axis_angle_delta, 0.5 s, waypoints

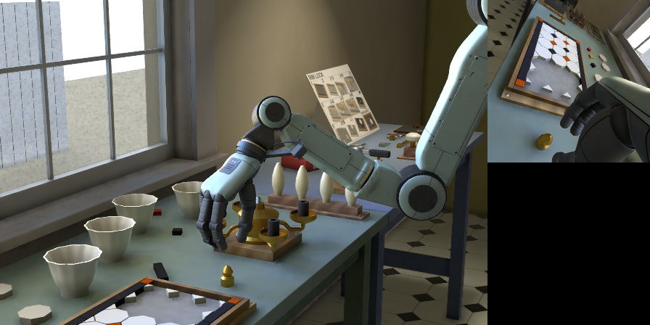R 609 9 893, 0 -1 -100, 83 55 0, 36, tips 19 29 149, 30 84 150, 8 84 150, -14 49 80. Base. Camera 712 1388 1377, -9 -97 -23, -100 10 0

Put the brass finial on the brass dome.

position: 0.7 1.8 -2.7; rotation: 0.03 -0.01 1.00 9.2; gripper: 3.6; thumb: 0.0 0.0 0.0; middle: 0.0 0.0 0.0; ring: 0.0 0.0 0.0
base: 0.0 0.0 0.0
